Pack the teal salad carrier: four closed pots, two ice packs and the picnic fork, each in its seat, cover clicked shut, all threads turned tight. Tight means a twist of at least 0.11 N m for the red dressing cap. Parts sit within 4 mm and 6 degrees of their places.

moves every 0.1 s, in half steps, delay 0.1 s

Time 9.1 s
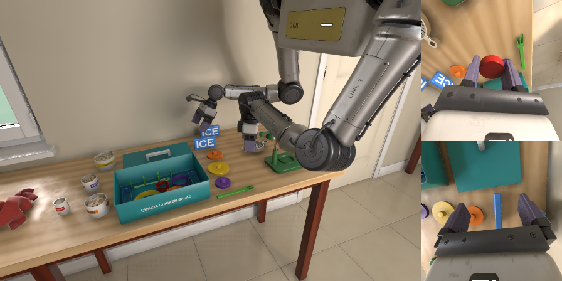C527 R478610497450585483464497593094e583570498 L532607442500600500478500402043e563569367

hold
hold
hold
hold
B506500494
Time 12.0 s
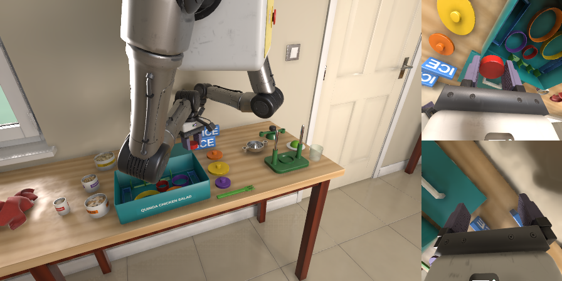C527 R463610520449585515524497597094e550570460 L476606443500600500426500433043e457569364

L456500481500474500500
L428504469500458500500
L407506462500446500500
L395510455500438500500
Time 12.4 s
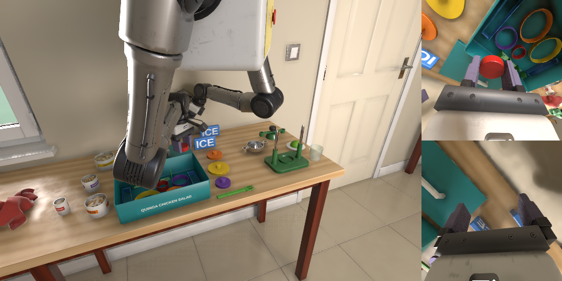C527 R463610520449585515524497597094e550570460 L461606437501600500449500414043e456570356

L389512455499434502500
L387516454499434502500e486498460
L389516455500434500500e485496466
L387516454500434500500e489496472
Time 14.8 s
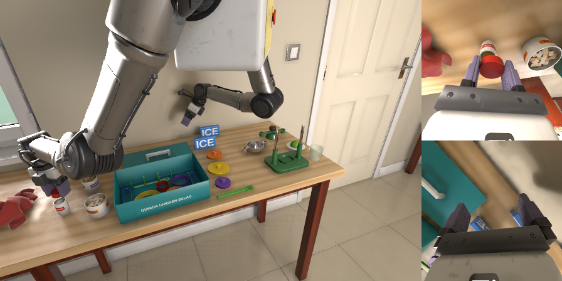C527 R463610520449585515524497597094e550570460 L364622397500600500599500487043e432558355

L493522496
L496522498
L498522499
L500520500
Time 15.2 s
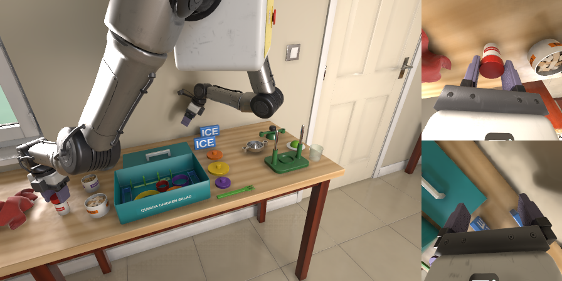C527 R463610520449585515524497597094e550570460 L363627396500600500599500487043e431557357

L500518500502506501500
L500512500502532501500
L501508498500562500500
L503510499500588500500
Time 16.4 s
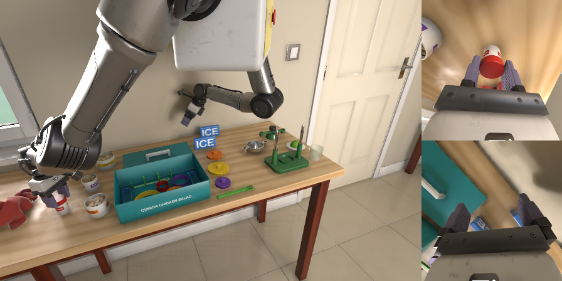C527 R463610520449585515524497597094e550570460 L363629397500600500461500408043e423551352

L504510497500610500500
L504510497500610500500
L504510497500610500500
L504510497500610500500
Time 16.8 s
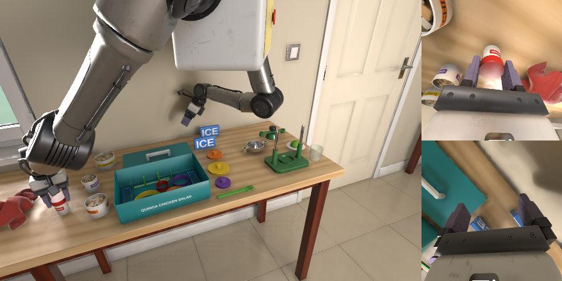C527 R463610520449585515524497597094e550570460 L363629397500600500406500465043e421549351

L504510497500610500500
L504510497500610500500
L504510497500610500500
L504510497500610500500
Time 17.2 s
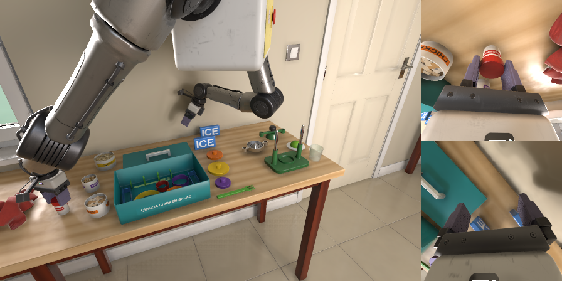C527 R463610520449585515524497597094e550570460 L363629397500600500410500544043e419547349

L504510497500610500500
L504510497500610500500
L504510497500610500500
L504510497500610500500e488488497
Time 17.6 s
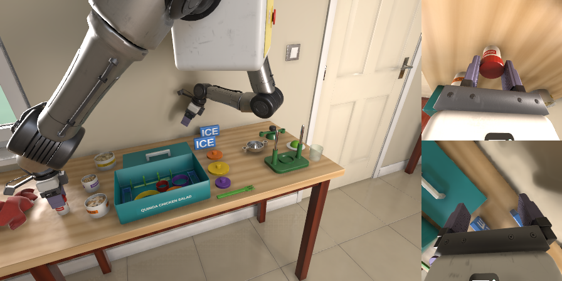C527 R463610520449585515524497597094e550570460 L363629397500600500471500596043e417546349

L504510497500608500500
L504510497500598500500
L505510498500580500500
L505510498500546500500
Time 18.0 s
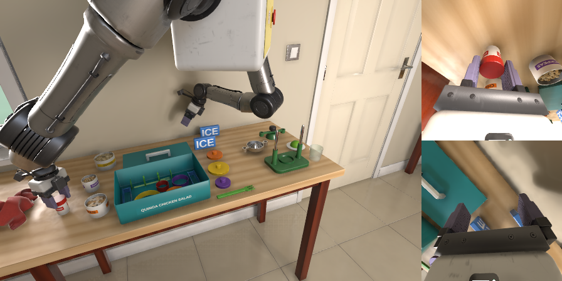C527 R463610520449585515524497597094e550570460 L363629397500600500540500592043e415543348

L505510498500516500500
hold
hold
L505506498
L505502498500502500510
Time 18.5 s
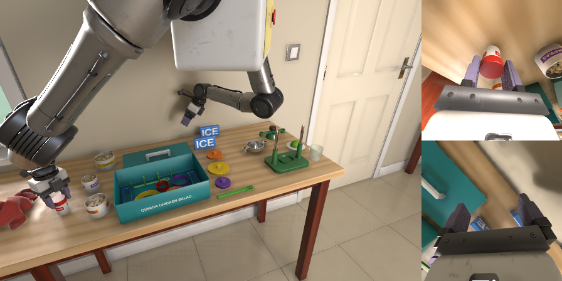C527 R463610520449585515524497597094e550570460 L363629397499600500546500589043e415543348

hold
hold
L500500500
L500500500500494500500
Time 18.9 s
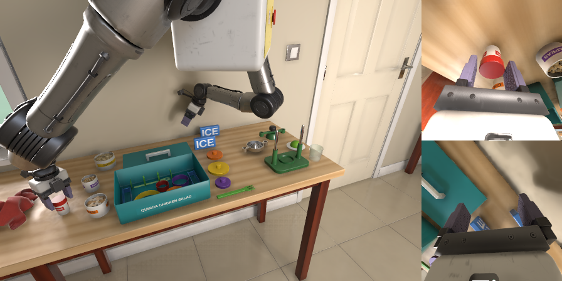C527 R463610520449585515524497597094e550570460 L363630396500600500547500588053e415543347

L500500500500468500500
L500500500501440498500
L500500500501416498500
L500500500500400500500
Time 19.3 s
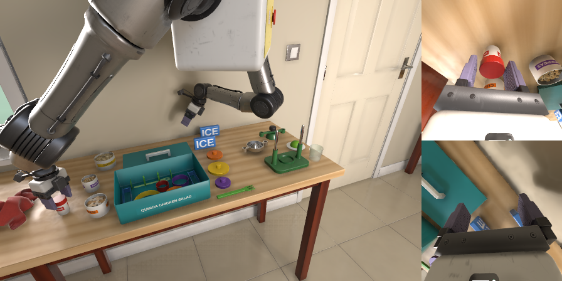C527 R463610520449585515524497597094e550570460 L363630396500600500498500600053e416544347

L502500501500396500500
L501500503500396500500
L499500502498394499500
L500502500498394499500
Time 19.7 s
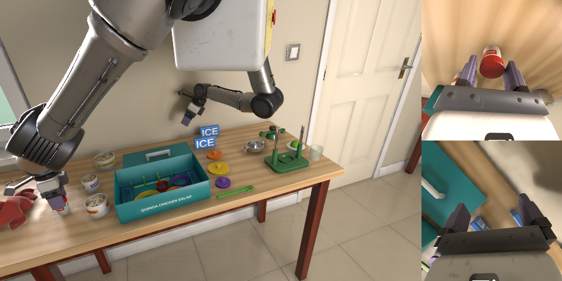C527 R463610520449585515524497597094e550570460 L363629397500600500435500576053e418547348

L501502498500394500500e505506503
L500500500500394500500
L498498499500394500500
L500500500500394500500
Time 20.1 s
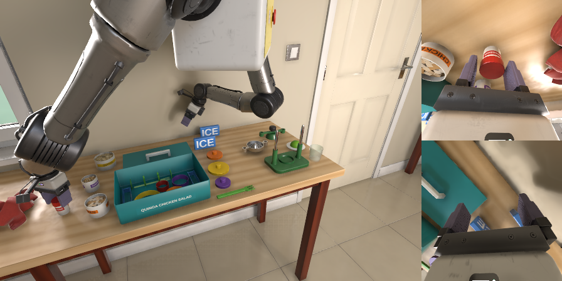C527 R463610520449585515524497597094e550570460 L363629396500600500400500506053e420548349

L502502501500394500500
L499500502500394500500
L500500500500396500500
L500500500500394500500
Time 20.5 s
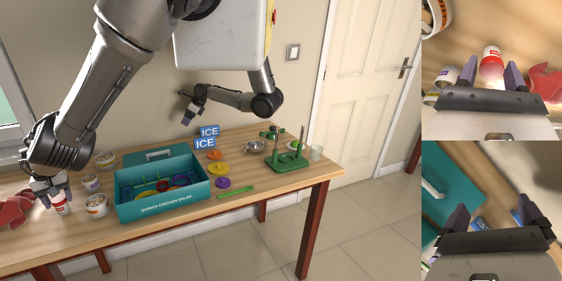C527 R463610520449585515524497597094e550570460 L363630396500600500433500426053e423551351

L500500500498394499500
L500500500498394499500
L500500500500394500500e508506506
L500500500500394500500
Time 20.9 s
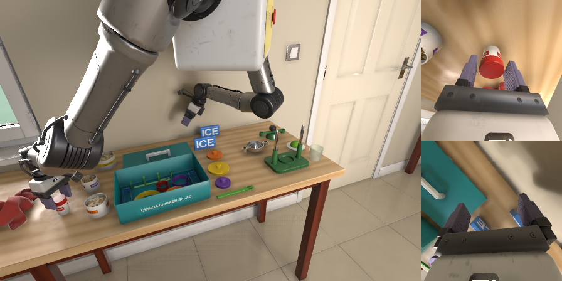C527 R463610520449585515524497597094e550570460 L363630396501600500506500400053e425553353

L500500500500396500500
L502502501500398500500
L500502500500408500500
L500500500500424500483
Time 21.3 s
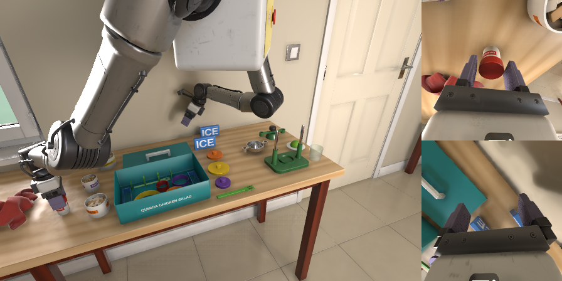C527 R463610520449585515524497597094e550570460 L363630397501600500571500429053e428554356

L500498500500456500500
hold
L500500500499498502500
hold
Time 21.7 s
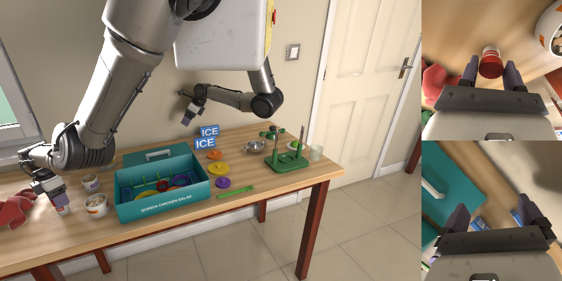C527 R463610520449585515524497597094e550570460 L363629396500600500579500439044e429555356

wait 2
L500504500500500500492
L500508500500506500500
L500508500500532500500
L501508498500562500500
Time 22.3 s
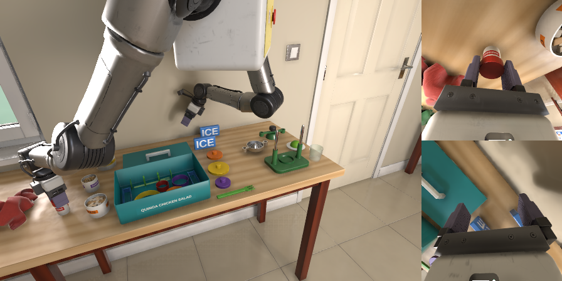C527 R463610520449585515524497597094e550570460 L363629397501600500573500431043e428555356

L503510499500584500500
L503510499500600500500
L503510499500606500500
L503510499500606500500e485490486
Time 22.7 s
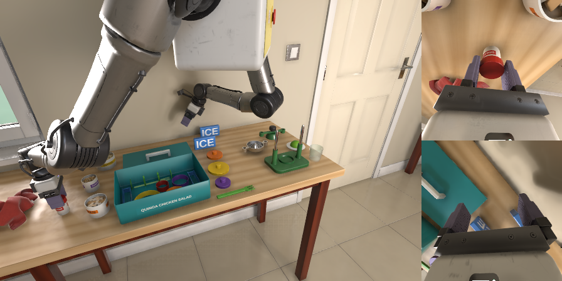C527 R463610519449585515524497597094e550570460 L363630397501600500521500402043e426553355

L503510499500606500500e486488487
L503510499500608500500
L503510499500608500500
L503510499502608501500
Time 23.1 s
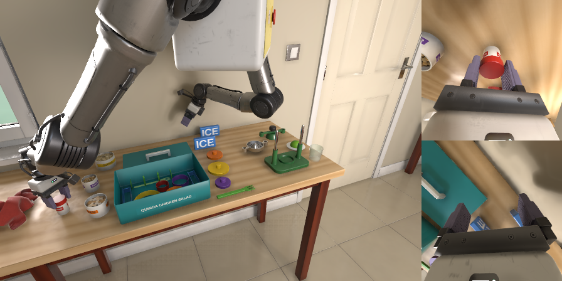C527 R463610519449585515524497597094e550570460 L363630397500600499446500416043e423551352

L503510499502608501500
L503510499500608500500
L504510500500608500500
L504510500500608500500
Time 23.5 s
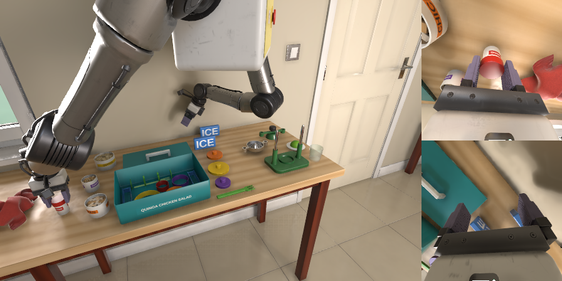C527 R463610519449585515524497597094e550570460 L363630397500600500400500490043e421549351

L504510500500608500500
L504510500500608500500
L504510500500608500500
L505510498500606500500
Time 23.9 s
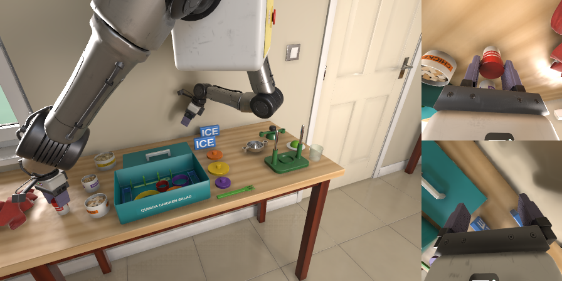C527 R463610519449585515524497597094e550570460 L363630397500600500418500557043e419547350

L505510498500606500500
L505510498500608500500
L505510498500608500500e489488499
L505510498500606500500
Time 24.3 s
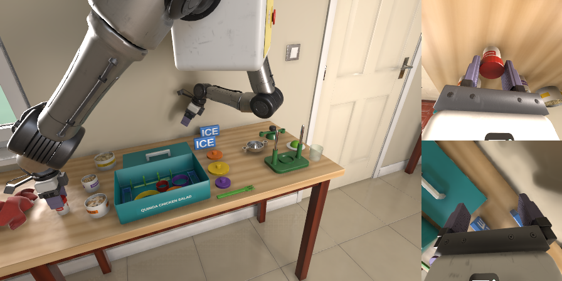C527 R463610520449585515524497597094e550570460 L363630397500600500482500598043e417545349

L505510498500594500500
L504510497500578500500
L504510497500546500500
hold
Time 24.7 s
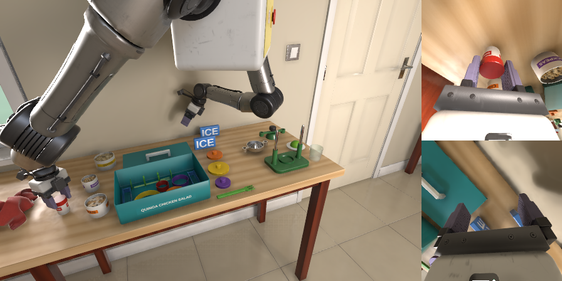C527 R463610520449585515524497597094e550570460 L363630397500600500544500590043e415543349

L504510497500504500500
hold
hold
R491498482502498505476 L504490497
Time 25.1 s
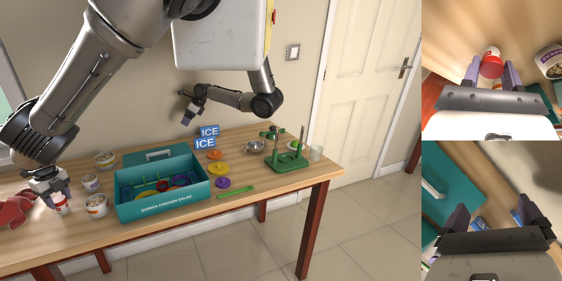C527 R463610520449585515524497597094e550570460 L363630397500600500546500589043e415543349

R480496459503496512500 L509470500500498500500
R464496429503494521500 L525450517500482500500
R450492411505490527500e506494438 L547444536500466500500
R446492400505490531500e509490436 L567442555500454500500
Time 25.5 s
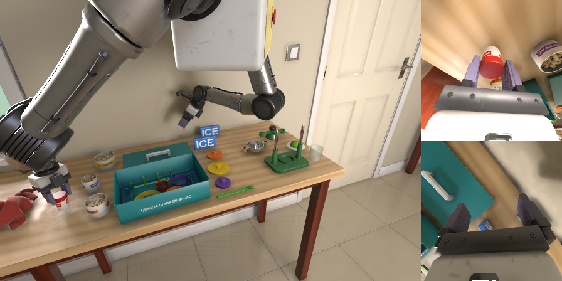C527 R457609509439578515521497598085e550569450 L367622399499600500538500592043e415543341

R446490396506490534500e508488437 L578440563500446500500
R444490391505488536500 L580438564500444500500
R442488391503488535500 L579440561500446500500
R443488392501488534500 L573444560500448500500
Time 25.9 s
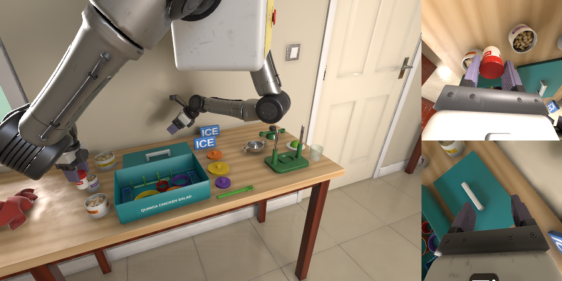C527 R444606483418557511512498599070e551567437 L386607414498600500495500600043e417546340

R443490392501490534500e509494495 L567450555500452500500
R446490391501490534500e507500517 L556458545500460500500
R446490391500488536500e500508536 L547466536499466502500
R444488391500488536500e489518555 L533474527500476500500
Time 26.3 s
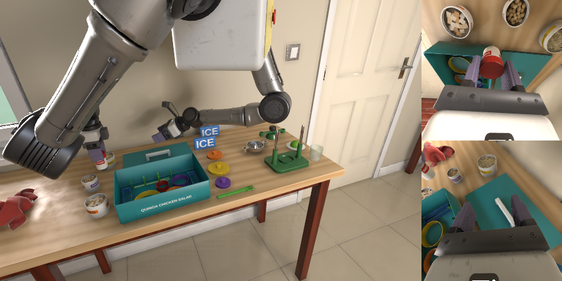C527 R431604459406534504505499600070e552567439 L398598424498600499464500593043e421549345

R445488393500488536500 L522482519500484500500
R447488394499488535500 L511490510500492500500
R451492400499490530500
R456502416498492526500
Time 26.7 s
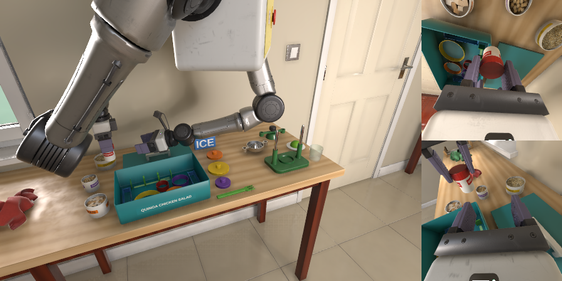C527 R420601436400509497497500600070e543572451 L401595427498600499458500591043e421550347

R458510440499494520490
R450508471499496511500
R439502488
R434500494
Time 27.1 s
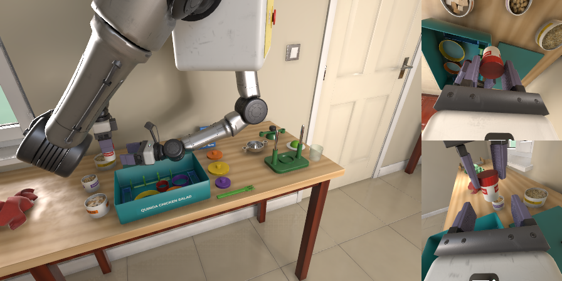C527 R409602427400499495495500600070e528575454 L401595427498600499458500591043e421550347

R437500496
R452500499
R467500499501500498473
R485500499
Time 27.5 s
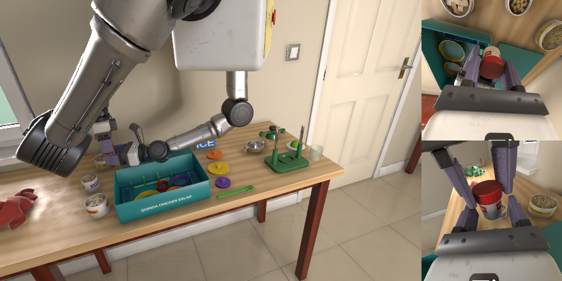C527 R399602427400500494494500600056e518575453 L401595427498600499458500591043e421550347

R496500500
hold
hold
hold
